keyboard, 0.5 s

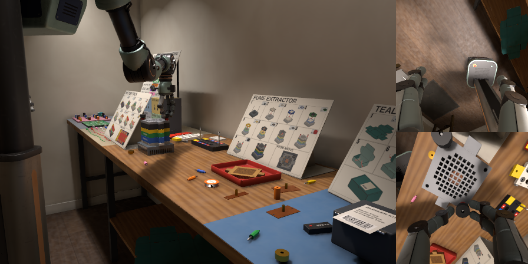R -144 171 1399, 0 100 0, 42 0 91, 27, tips 0 -22 145, 12 21 146, -12 22 147. L -758 129 1278, 0 100 0, 99 0 -14, 126, tips 0 75 145, 12 -74 147, -12 -74 147. Base. Camera 350, 0 18 98, 100 0 0

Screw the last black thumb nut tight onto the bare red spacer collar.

R> d2 q61
